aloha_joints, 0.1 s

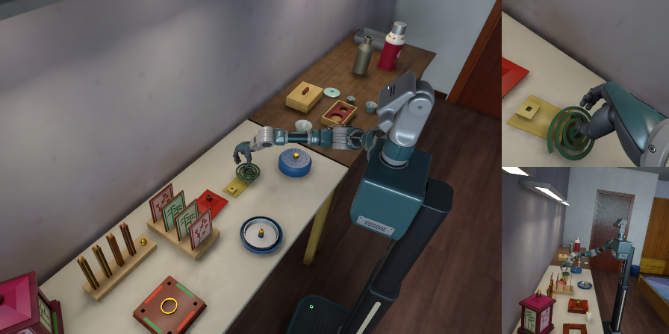R joints 37 40 -45 81 30 -59 46, 635 -242 91, -1 7 -100, 98 -21 -2, 31, tips 15 24 124, 24 69 126, 6 70 125, -10 40 66, -21 39 60. Torso joints 901. Base. Camera 108 844 1270, 29 -65 -71, -89 -44 4
[0.650, 0.697, -0.792, 1.418, 0.527, -1.025, 0.807, 0.32, 0.015, 0.024, 0.124, 0.024, 0.069, 0.126, 0.006, 0.070, 0.125, -0.010, 0.040, 0.066, -0.021, 0.039, 0.060, 0.901, 0.000, 0.000, 0.000]

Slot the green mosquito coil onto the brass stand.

[0.670, 0.679, -0.795, 1.339, 0.527, -0.991, 0.773, 0.33, 0.015, 0.023, 0.124, 0.024, 0.069, 0.126, 0.006, 0.070, 0.125, -0.010, 0.040, 0.065, -0.021, 0.039, 0.060, 0.901, 0.000, 0.000, 0.000]
